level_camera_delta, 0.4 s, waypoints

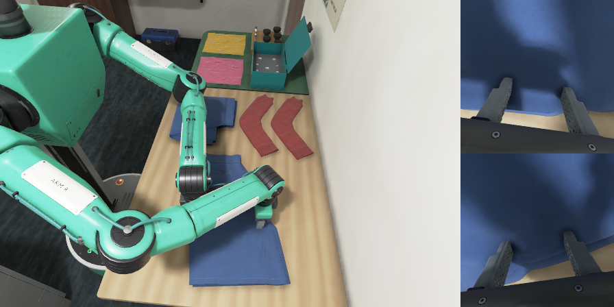R 117 787 379, 0 100 1, -1 -1 100, 64. L -86 782 377, 0 100 0, 0 0 -100, 61. Base. Camera 804, 2 77 63, 100 -3 0

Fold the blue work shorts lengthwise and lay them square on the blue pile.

R500505500 L500506500500500500502 B500500500
